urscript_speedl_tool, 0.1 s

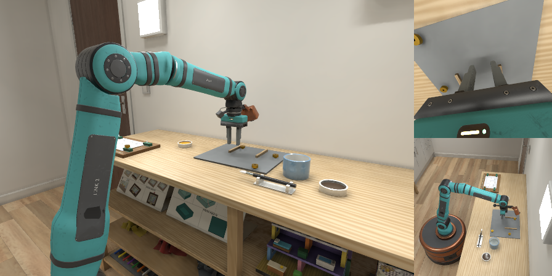R 114 265 1021, -1 100 0, -80 0 60, 34. Base. Camera 1180, 0 23 97, 100 2 0

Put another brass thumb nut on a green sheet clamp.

speedl(in_tool([-0.052, -0.163, 0.011, 0.01, -0.02, -0.73]), a=5)
rq_move(175)
set_base([0.000, 0.000, 0.00])
